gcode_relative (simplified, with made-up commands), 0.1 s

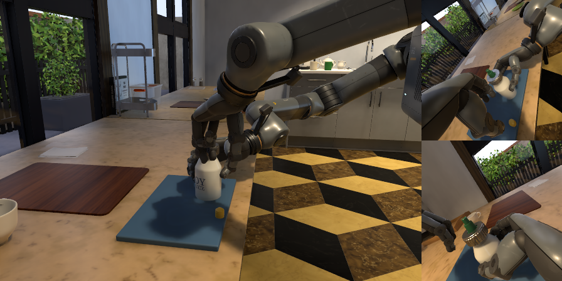R 560 281 69, 1 93 -38, 100 -1 1, 51, tips 17 10 124, 26 77 125, 6 78 125, -15 75 121. L 507 361 127, 0 0 -100, -84 54 0, 51, tips 17 -13 124, 27 -81 125, 6 -80 125, -13 -40 67. Camera 332 902 313, 32 -91 -26, -94 -34 0

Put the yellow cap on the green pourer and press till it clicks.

T1 G91 G1 X0.0 Y0.0 Z0.0 A0.0 B0.0 C0.0 S36.3
T2 G91 G1 X-1.1 Y1.1 Z-9.0 A0.0 B0.0 C4.1 S50.9
